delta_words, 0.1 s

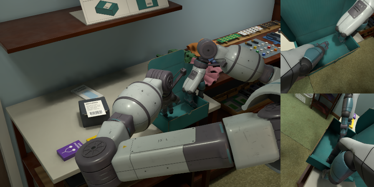R 239 891 1364, 18 97 13, -80 22 -56, 1, tips 24 41 153, 25 70 153, 9 56 80. L 166 864 1188, 60 77 -22, 35 -50 -79, 35, tips 72 -128 92, 38 -177 120, 6 -189 126. Base. Camera 1732, -1 52 85, 100 2 0

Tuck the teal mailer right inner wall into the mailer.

R right 1 up 9 away 2 tipnear 6 tipleft 7 close 1t500502499i500499500m500500500 L right 5 down 13 near 8 tipnear 7 ccw 1 tipright 4 close 14t500500500m486527521 B500500500
